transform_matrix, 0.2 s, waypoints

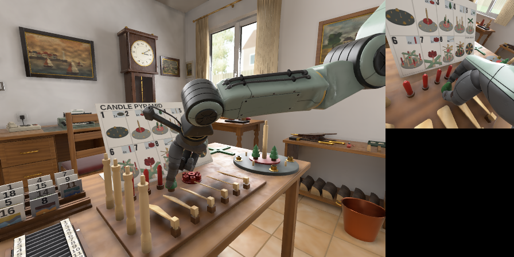R 362 610 59, 17 30 -94, 87 -50 0, 11, tips 19 33 148, 21 73 151, 8 52 82, -14 49 73. Camera -105 724 273, 92 -35 -16, -35 -94 -1
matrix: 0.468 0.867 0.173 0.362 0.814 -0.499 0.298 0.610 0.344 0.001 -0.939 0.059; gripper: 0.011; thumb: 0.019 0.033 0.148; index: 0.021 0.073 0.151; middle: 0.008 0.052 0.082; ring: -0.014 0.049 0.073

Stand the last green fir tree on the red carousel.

matrix: 0.454 0.875 0.167 0.366 0.822 -0.484 0.300 0.599 0.343 0.002 -0.939 0.082; gripper: 0.000; thumb: 0.020 0.045 0.146; index: 0.023 0.062 0.147; middle: 0.008 0.052 0.078; ring: -0.014 0.050 0.070
